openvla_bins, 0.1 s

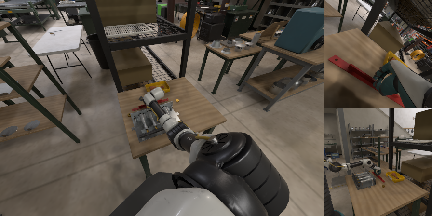R -91 -43 931, -4 61 79, -39 -74 55, 0, tips 15 40 123, 24 54 125, 6 54 125, -10 40 61, -21 40 56. Base. Head -42 47. Camera 682, 0 -68 -73

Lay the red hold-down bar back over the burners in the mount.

128 121 120 128 128 128 0 128 128 128 128 128 128 128 128 128 128 128 128 128 128 128 128 128 128 128 128
